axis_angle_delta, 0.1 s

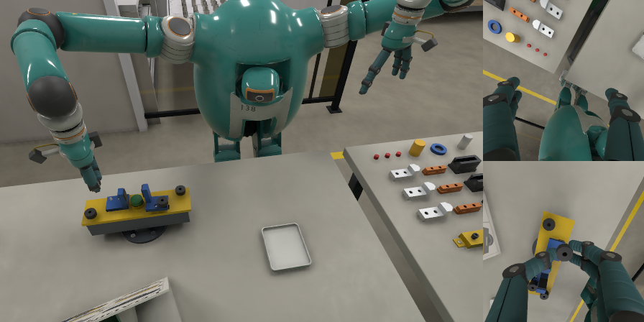R 399 -462 1013, -5 -2 -100, -94 -33 5, 15, tips 0 -17 144, 12 16 146, -12 15 146. L 300 270 1152, 1 0 -100, 42 -91 1, 126, tips 0 75 145, 12 -74 147, -12 -74 147. Base. Camera 918 -227 1548, -70 15 -70, 19 98 2

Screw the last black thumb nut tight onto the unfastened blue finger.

right position: 0.0 1.6 -2.6; rotation: 0.02 0.09 1.00 5.4; gripper: 0.0; thumb: 0.0 2.6 -1.3; index: 0.0 -2.2 -1.0; middle: 0.0 -2.1 -0.9
left position: 0.0 0.0 0.0
base: 0.0 0.0 0.0
